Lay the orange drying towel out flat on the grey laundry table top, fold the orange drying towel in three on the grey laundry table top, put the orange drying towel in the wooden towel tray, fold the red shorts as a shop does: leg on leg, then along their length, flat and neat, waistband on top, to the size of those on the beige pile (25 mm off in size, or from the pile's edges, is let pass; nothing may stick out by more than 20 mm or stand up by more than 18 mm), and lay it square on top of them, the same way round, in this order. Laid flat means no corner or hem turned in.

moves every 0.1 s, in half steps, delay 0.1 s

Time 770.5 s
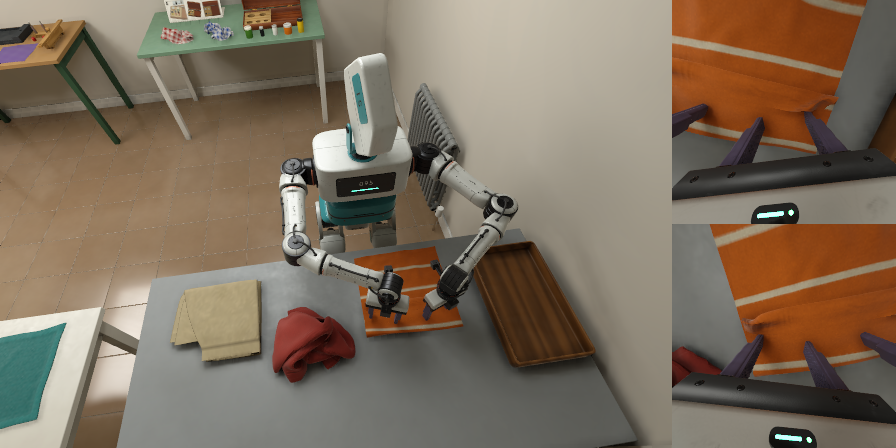C555 R530786347500600500598500478076e461715376 L576786352501600500589500547075e623716410

R498500520 L498500520
R498500520 L497500522
R497500522e490494499 L495500522
R497500522e488492498 L498500520e510494509
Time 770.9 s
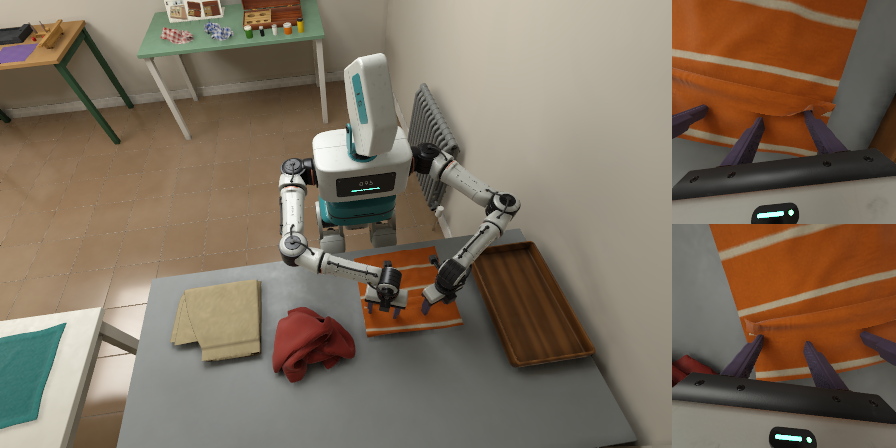C555 R529786352500600500598500478076e459715376 L575786357501600500588500547075e626716412

R496498520 L498500520e510494509
R498498520 L495500522e510498509
R498500520 L497500522e510498509
R498502520 L497500522502500501500
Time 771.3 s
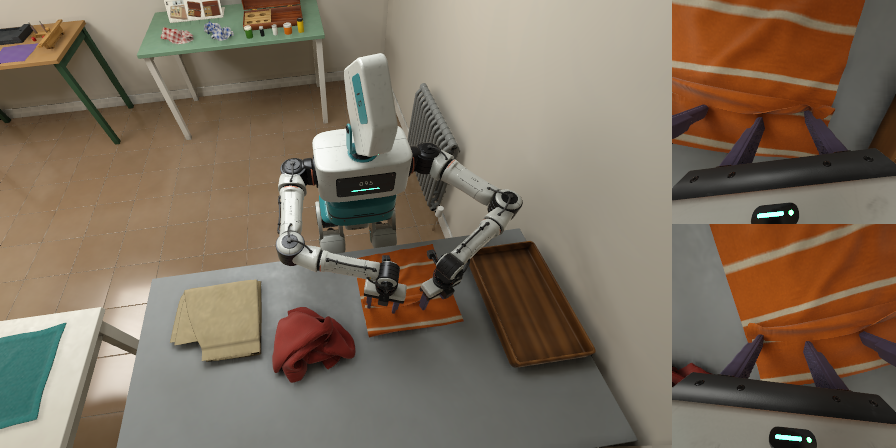C555 R528786356500600500598500478076e457714376 L574786361501600500588500547075e628715414

R498500520 L497500522
R497500522 L497500522
R496500520 L498500520
R498500512 L498500512
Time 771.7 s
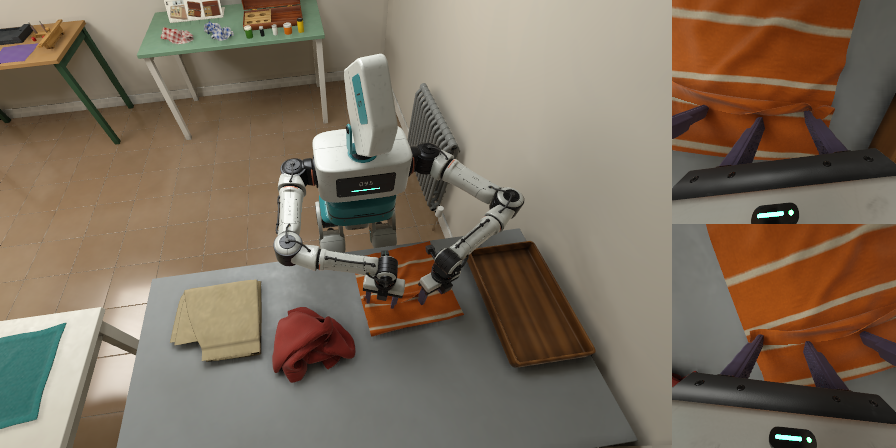C555 R528786361500600500598500478076e455714376 L574786366500600500588500547075e630715416

hold
hold
hold
R500498500 L500496500
L499494502
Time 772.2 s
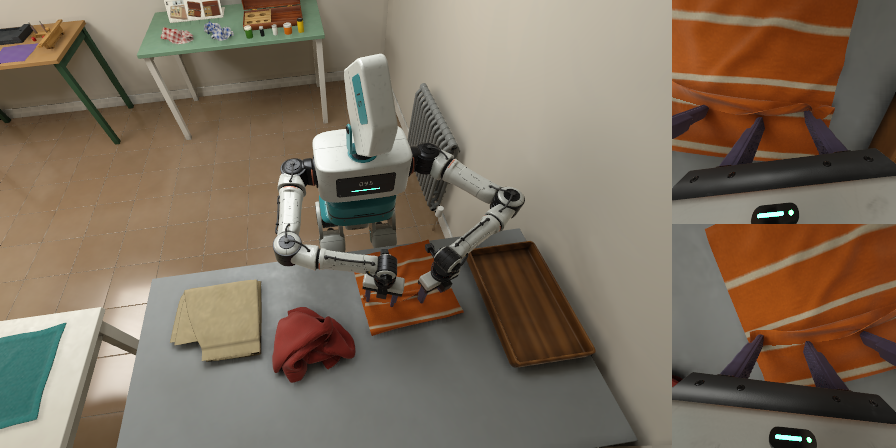C555 R528786362499600500598501478076e454714376 L574786367500600500589500547075e630715416

R500498506 L498494508
R498498514 L497498516
R497500518 L495500522
R498500518 L495500522
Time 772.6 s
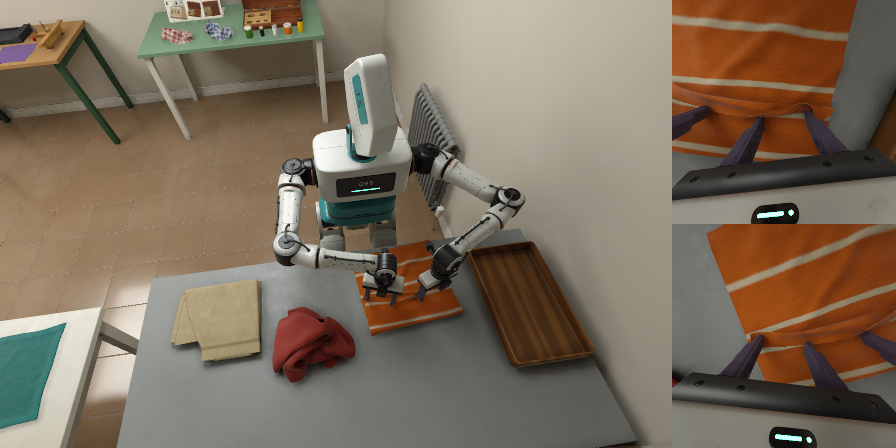C555 R527785364499600500598501478076e454714376 L573785370500600500589500547075e631715417

R498500518 L495500522
R497500518 L495500522
R497500518 L495500522
R498500518 L496500520
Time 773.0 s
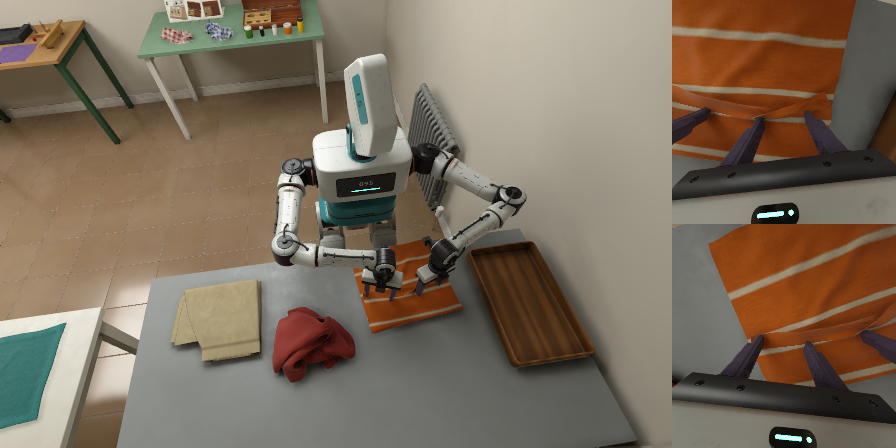C555 R527785367500600500598500478076e453714376 L572785374500600500589500547075e632715419

R498500518 L496500520
R497500518 L495500522
R497500518 L495500522
R498500518 L495500522
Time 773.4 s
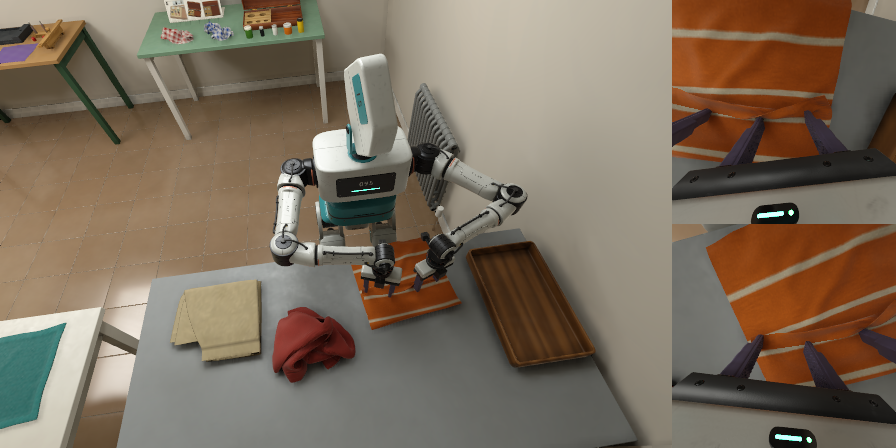C555 R526785372500600500598500478076e452714376 L571785379500600500589500546075e634715421

R498500518 L495502522
R497500518 L495502522
R497500518 L493500521
R499500516 L495500517e505490504
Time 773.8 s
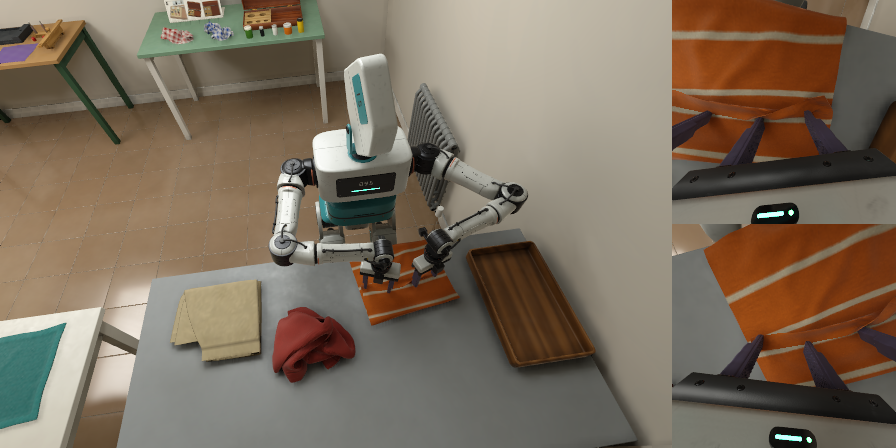C555 R526785375500600500598501478076e451714376 L570785383500600500588500547075e634715422

R499500510 L498500512e503490503
Le501498503
hold
hold
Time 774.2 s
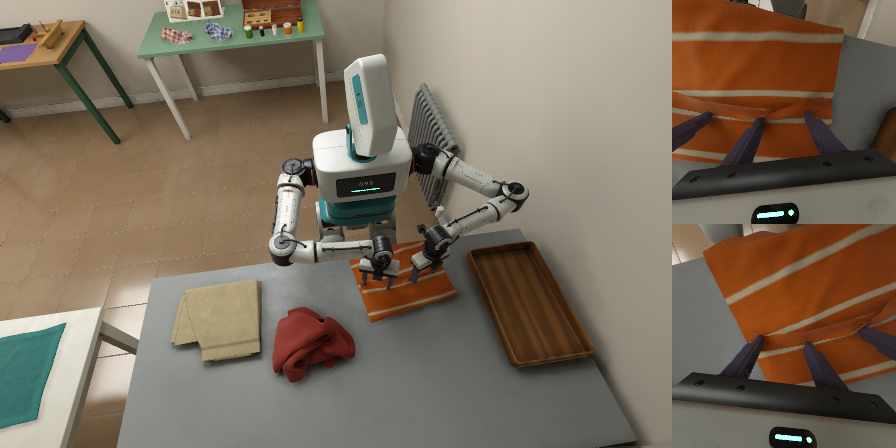C555 R526785377499600500598501478076e451714376 L570785386500600500588500547075e635714422

hold
hold
hold
R490482497 L499482497
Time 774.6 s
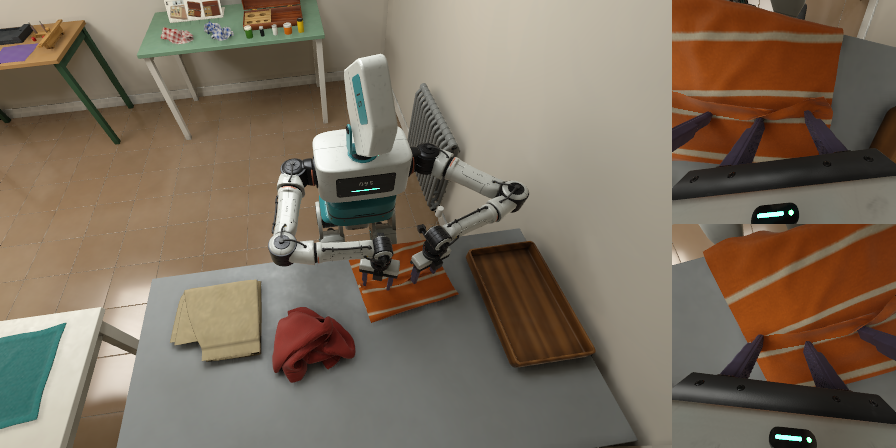C555 R526785377499600500598501478076e451714376 L570785386500600500589500547075e635714422

R481464494e479474502 L499466496
R477456495 L500460494
R478460495500502500500 L502462494500500500503
R484476497501516498500 L502476492502500501500
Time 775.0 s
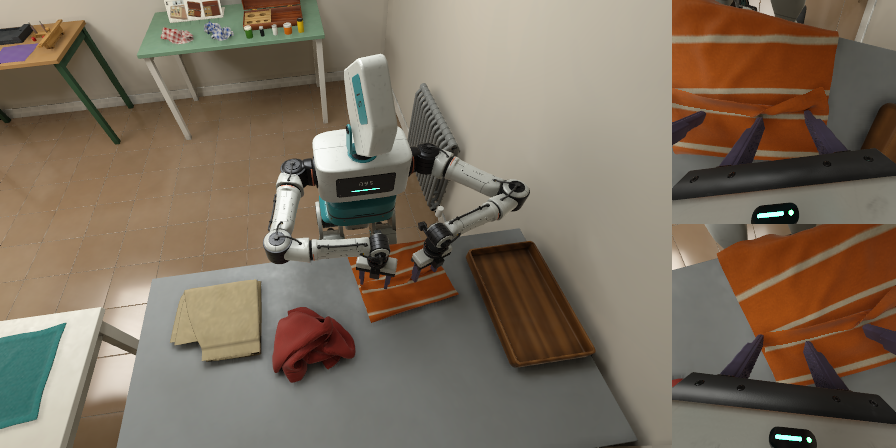C555 R522779376500600500598500478076e447710376 L570779385500600500589500546075e635712422

R489492501503530497500 L503492490504502501504
R493500502503536497500 L504498489
R495500503503536497503 L504500489503502503504
R495498503503538497500 L503500490503504503500
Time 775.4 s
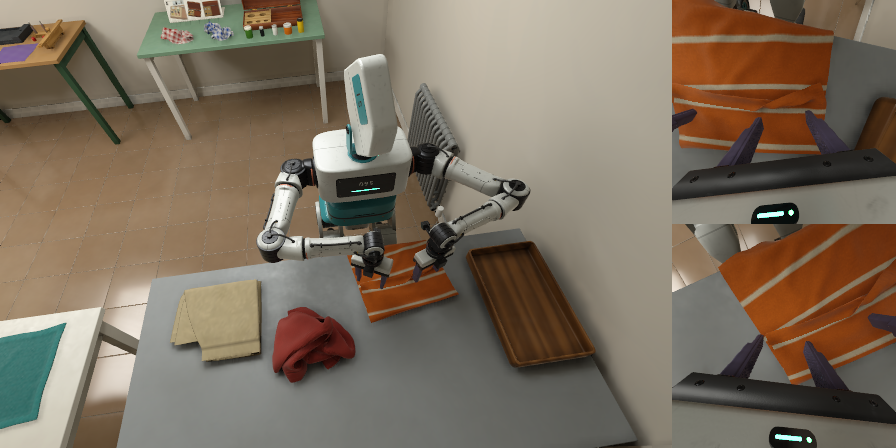C555 R520776376502600501592499460076e443709377 L570776383499600502589500546079e634711421

R493498502503538497500 L503500490504502501500
R492500504501536496500 L503498490504502501500
R492500504502536494500e480498504 L504498489504502501505
R495498503504536495500 L503500490504502501500
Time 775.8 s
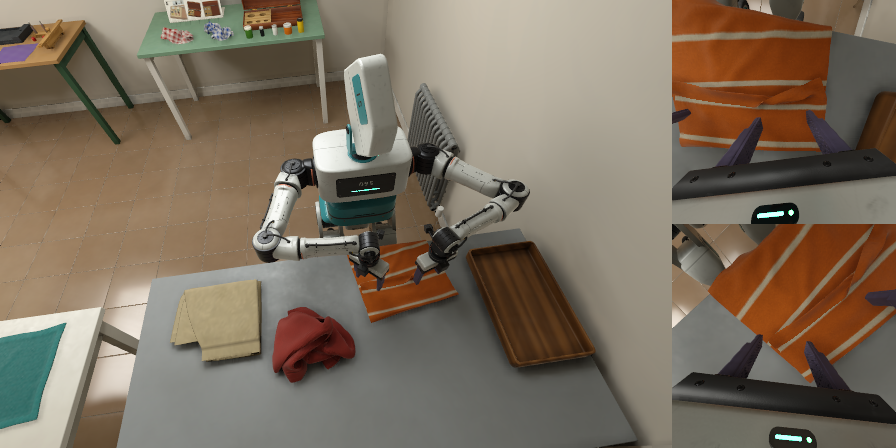C555 R518776377506600502574497433079e438710378 L571775380498600505590500544087e633711420

R493498502503538497500 L503500490504502501500
R495500503503538497503 L505500491504504501500
R495500503503536497500 L503498490504504501504
R493498502503536497500 L503498490504502501500
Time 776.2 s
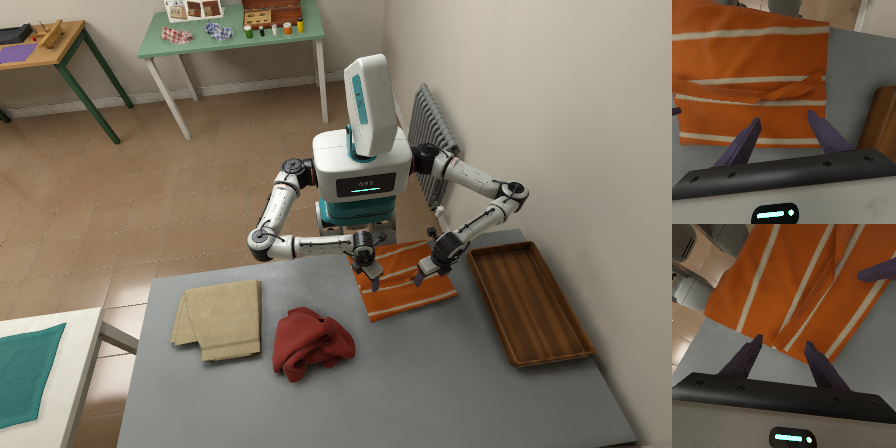C555 R517775378509600502555497417079e436710378 L572775378497600508591499542087e633711420

R492498504501536496504 L504500489503502503503
R492500504501536496500e484492505 L504500489
R493500502503538497500 L503500490504502501500
R493498502503538497500 L503498490504502501500
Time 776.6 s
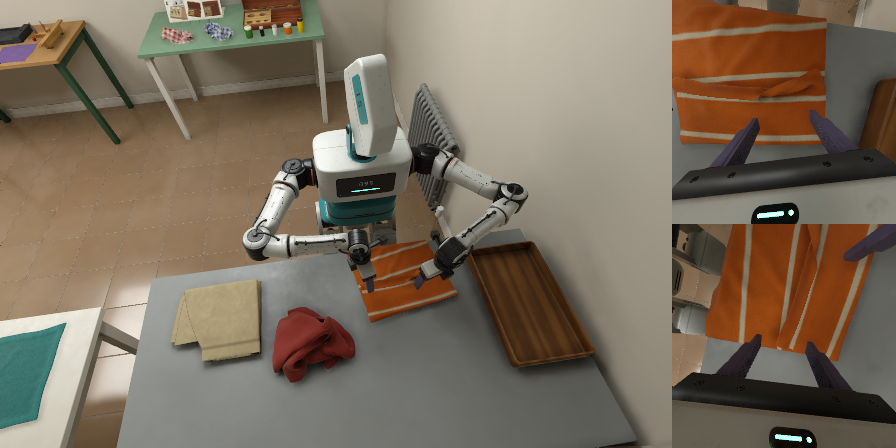C555 R515775378512599500530497405083e432710379 L572775376495599511591500540094e632712419

R495498503504536495500 L503498490504504501504
R494500505504536495500 L505500491504504501500
R492500504503536497503 L504500489504502501500
R493498502503536497500 L504500489504502501500
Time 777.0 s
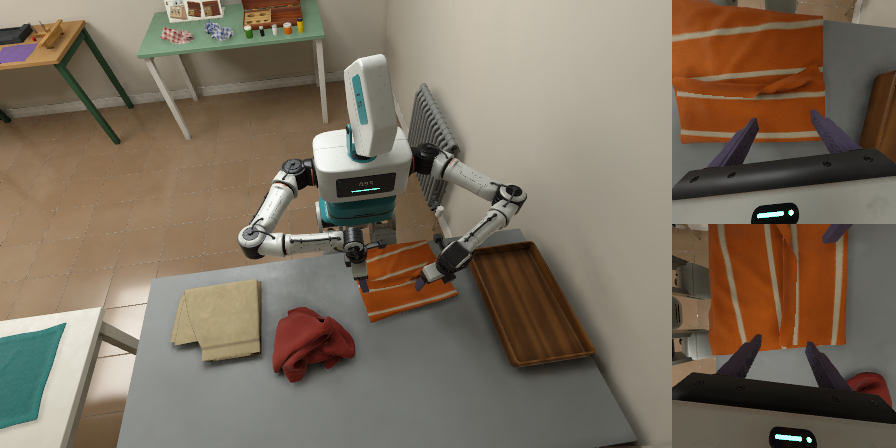C555 R514775379516599499498499400083e428710381 L573775374495599515592500538098e630712417

R496498501501536496500 L501498490504502501504
R504502499499536496500 L491500489
R512504495499536497500 L481504488502502501500
R516504495499536497500 L475506486502502501500
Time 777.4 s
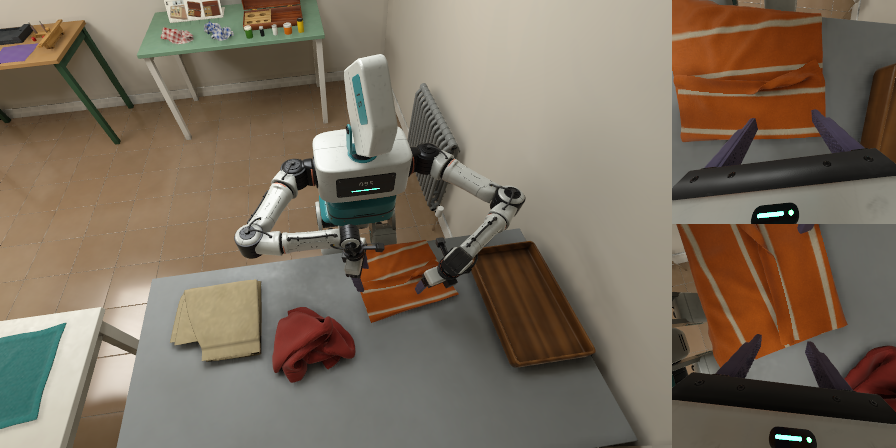C555 R514775379518598494471500404083e427710381 L572775371494598517593499537102e627712414

R516504495497536497500 L473506487502504501503
R518504495497534497500e521492494 L473504487e481498481
R518504495497534497500 L475504486501502503500e480494483
R517504493497536497500 L475506486501502503500
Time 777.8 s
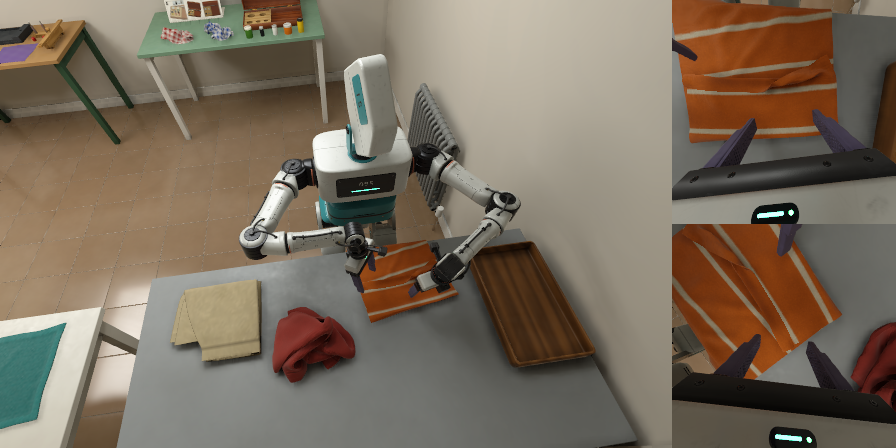C555 R517776378517598488449499414086e430709380 L567776369494598519594499535105e624713410

R516504495497536497500 L473506485502502501504
R516504495497534497503 L473504487502502501500
R518504495497534497500 L474504488502504501500
R518504495497536497500 L475506486502504501500
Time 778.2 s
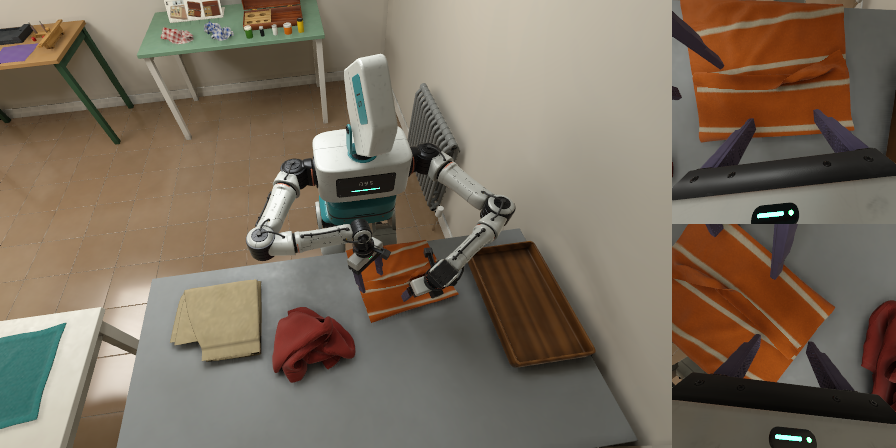C555 R521777377515597481428498431086e436709378 L561777366493598520594500533109e618713406

R517504493497536497500 L473506485502502501503
R517504493497534497500 L473504487502502501500
R516504495497534497500 L474504488502502501500
R518502495497536497500e535496496 L475506486501502503500
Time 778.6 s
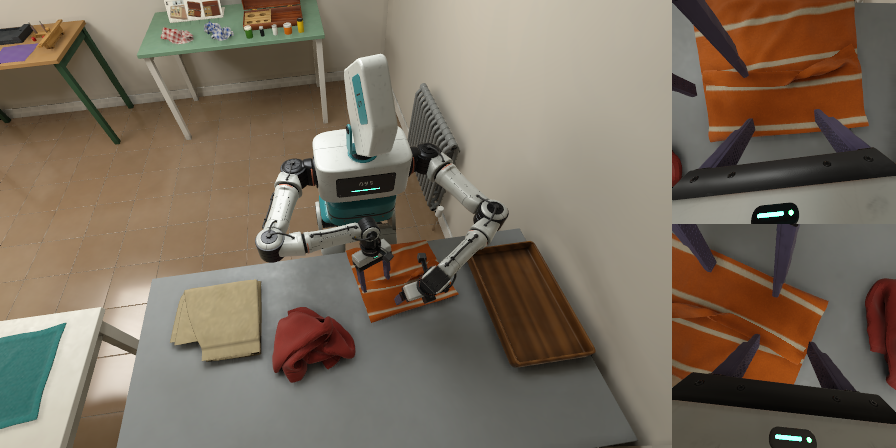C555 R525777375512596475412499453089e443710377 L555778363493597523595499531112e612714402

R517502493497536497500e539496497 L473506485501502503503
R516504495497534497500e534500498 L473504485502502501500
R516506495497532497500e532500499 L474506488502502501500
R512510495499520497500 L485512493
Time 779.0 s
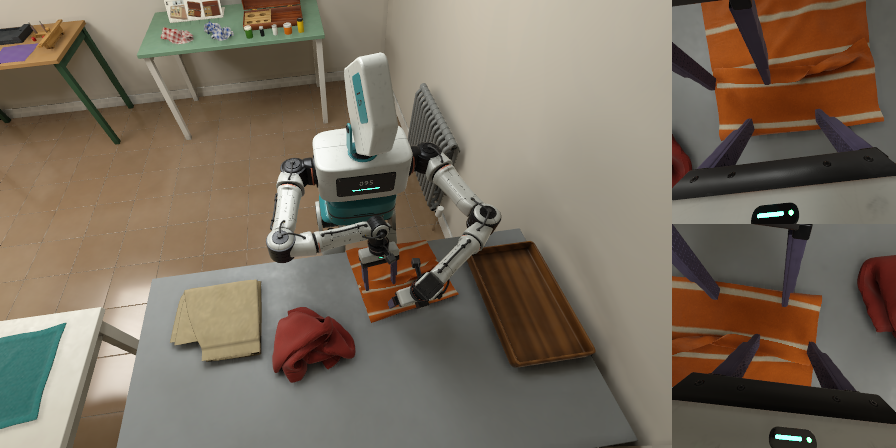C555 R529779374506595470402500481089e453709376 L549780359493597525596499529115e604715398

R506514495 L497514497
R503520497500500500500 L500518500e500502500
R503522497 L500522500e500502500
R503520497 L500522500
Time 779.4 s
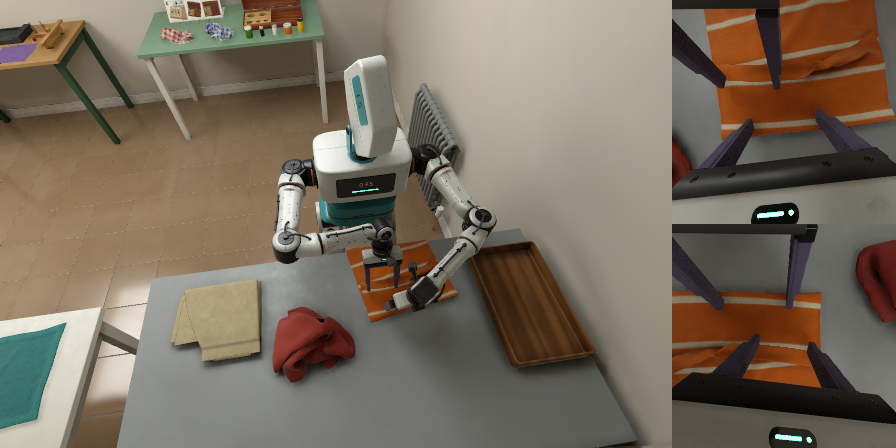C555 R530781373504595470401500487089e454710376 L548782359493597525596500529115e603716398

R501520496 L500520500
R501510496 L500510500
hold
hold
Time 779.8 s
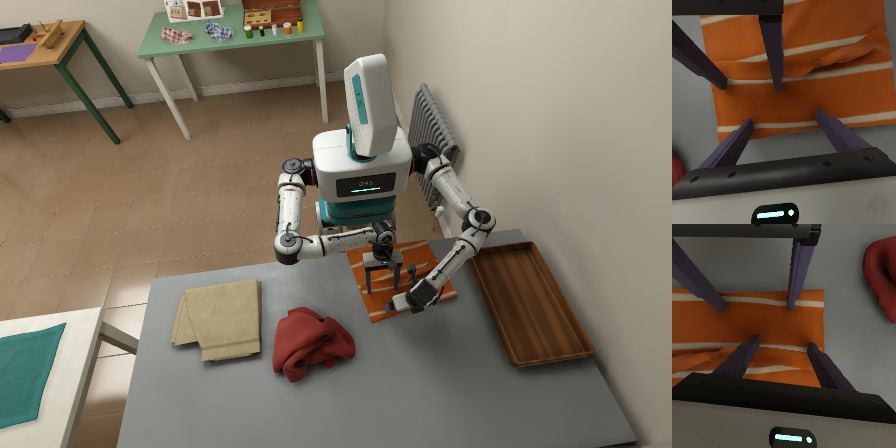C555 R531785372504595470401500487089e455712376 L548786359492597525596500529115e603718398

R500500500
R500502500 L501504498
L502504492500502500500
L502504486498504499500
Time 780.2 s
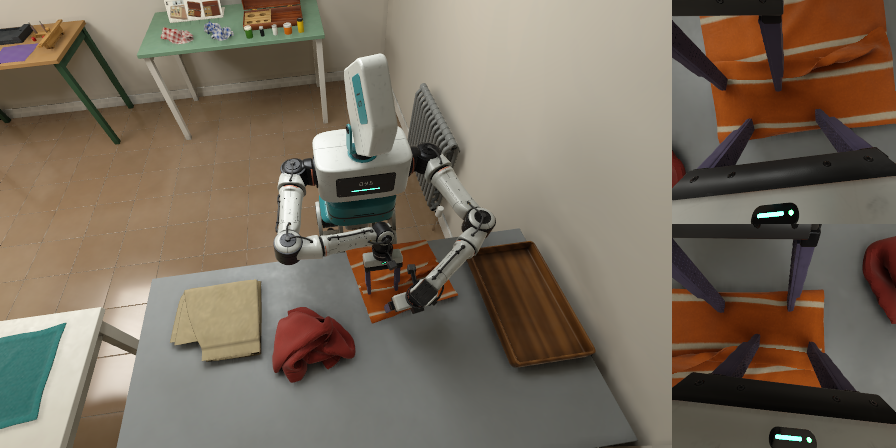C555 R531785372504595469401500487089e455712376 L548786358492597525596500529115e603718397

R498500499 L502504482498504499500
R497500501 L502504480498504499500
L501504477498504499500
L501504477496504499500
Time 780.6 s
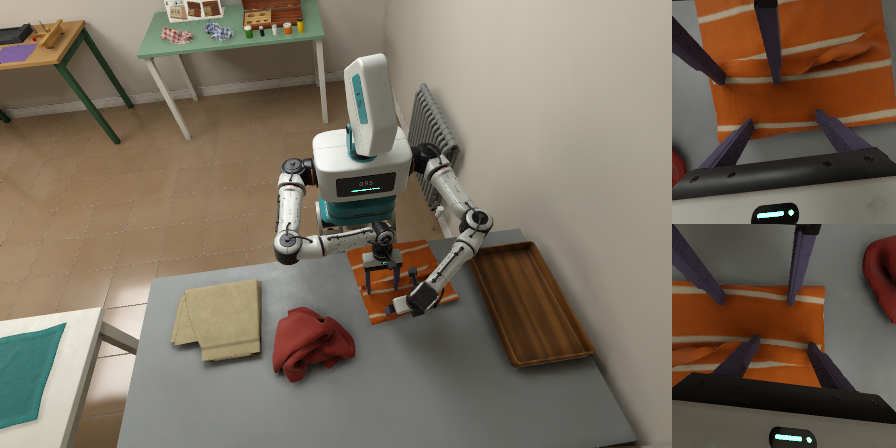C555 R530785372504595469401500487089e455712376 L548786355493597524597500526115e601718397

R497500501 L502504480496504499500
L502504480496504499500
L502504480
R498502499 L503504478498504499500
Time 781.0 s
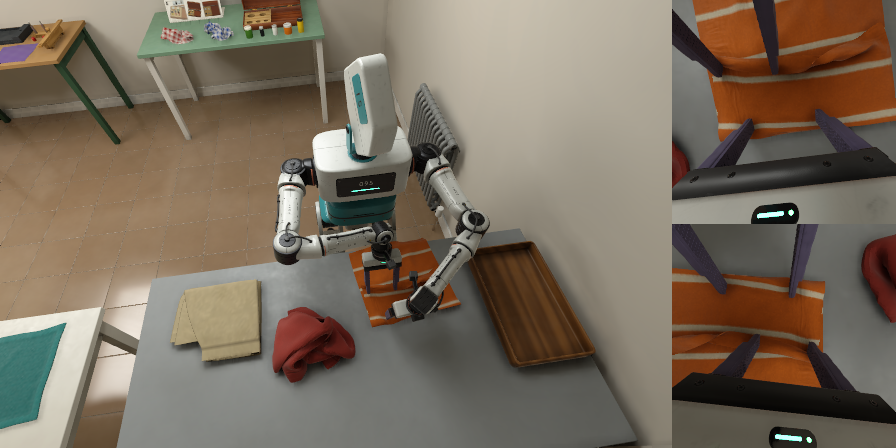C555 R530785373504595469401500487089e454712376 L548786351495597523597500523115e598717396

L503504478496504499500
R497502501 L502504480496504499500
L502504480
L501504477498504499500
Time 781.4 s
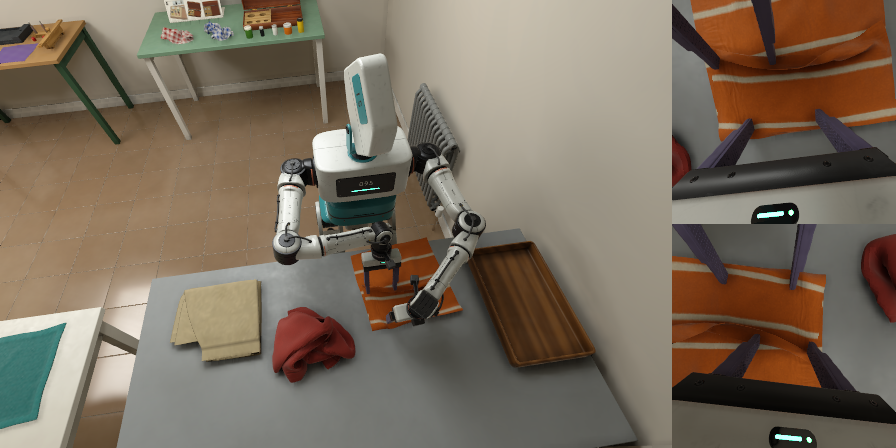C555 R530785373504595469401500487089e454712376 L549786347496598521598500520115e595717395

R498500499 L501504477496504499500
R497500501 L502504480496504499500
L504504480496504499500
L502504480
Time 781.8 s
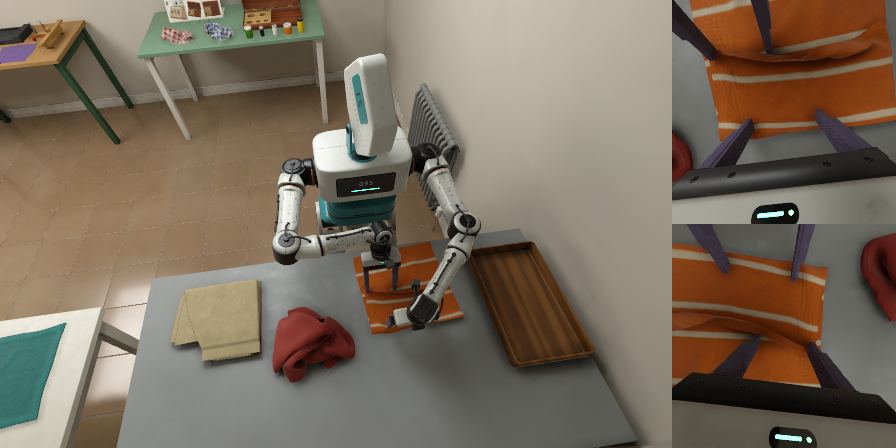C555 R529785373504595469401500487089e454712376 L549786343496598520598500517115e591717393

R498500499 L503504478498504499500
L503504478498504499500
L502504480496504499500
R499500502 L502504482496504499500
